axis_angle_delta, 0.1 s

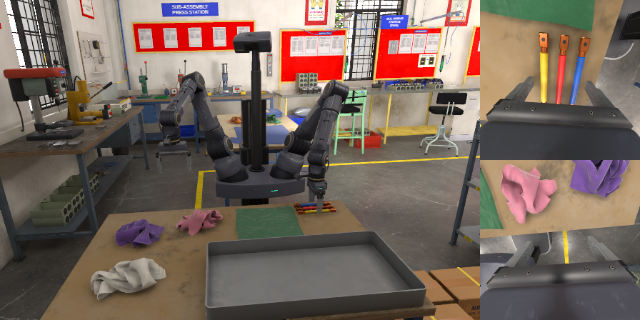R 325 -398 214, 0 0 -100, 0 -100 0, 110. L 354 211 24, 0 0 -100, -100 -1 0, 105. Base. Camera 1583 -213 665, -95 7 -32, 8 100 -3

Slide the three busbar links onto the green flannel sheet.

right position: 0.0 0.0 0.0
left position: 0.0 -0.1 -1.1; rotation: -0.73 -0.53 -0.43 0.1
base: 0.0 0.0 0.0
